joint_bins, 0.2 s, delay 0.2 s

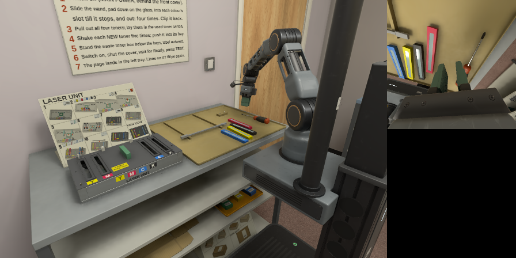R joints 27 35 89 9 62 -54, 513 -197 105, -1 16 -99, 39 -91 -15, 21. Torso joints 496. Base. Camera -294 763 495, 74 -54 -40, -60 -80 -4

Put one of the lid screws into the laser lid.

114 150 93 120 136 103 56 128 128 128 128
